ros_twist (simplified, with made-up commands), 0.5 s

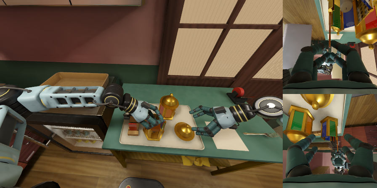R 375 -222 1016, 11 70 -71, -99 16 0, 69, tips 19 -43 131, 19 43 131, -19 43 131, -19 -43 131. L 357 -47 1036, 1 -76 -64, 100 1 0, 0, tips 19 7 130, 19 -8 130, -19 -5 130, -19 6 130. Base. Camera 134 6 1409, 72 6 -70, 8 -100 0

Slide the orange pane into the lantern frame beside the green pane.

right_twist: {linear: {x: 0.000, y: -0.001, z: 0.000}, angular: {x: 0.00, y: 0.00, z: 0.00}}
right_gripper: {position: 0.070}
right_thumb: {thumb_x: 0.000, thumb_y: 0.000, thumb_z: 0.000}
right_index: {index_x: 0.000, index_y: 0.000, index_z: 0.000}
right_middle: {middle_x: 0.000, middle_y: 0.000, middle_z: 0.000}
right_ring: {ring_x: 0.000, ring_y: 0.000, ring_z: 0.000}
left_twist: {linear: {x: -0.001, y: -0.014, z: -0.118}, angular: {x: 0.11, y: 0.00, z: 0.01}}
left_gripper: {position: 0.000}
left_thumb: {thumb_x: 0.000, thumb_y: 0.000, thumb_z: 0.000}
left_index: {index_x: 0.000, index_y: 0.000, index_z: 0.000}
left_middle: {middle_x: 0.000, middle_y: 0.000, middle_z: 0.000}
left_ring: {ring_x: 0.000, ring_y: 0.000, ring_z: 0.000}
cmd_vel: {linear: {x: 0.000, y: 0.000}, angular: {z: 0.000}}
